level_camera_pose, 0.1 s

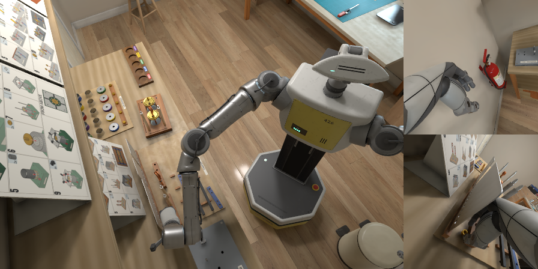R -236 1162 257, 2 100 1, -39 0 92, 12, tips 15 30 134, 17 70 135, 7 47 80, -11 43 71. L 494 807 107, 0 100 0, 34 0 94, 35, tips 14 -25 134, 26 -77 136, 7 -77 135, -11 -43 71. Base. Camera 2061, -7 85 52, 100 8 0
R441790314502600501461500592012t500500500i500500500m500500500r500500500 L624702277500600500534500594035t500500500i500500500m500500500r500500500 B500500500

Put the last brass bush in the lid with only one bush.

R441795314502600501461500592012m500500499 Lt499500500i500501500
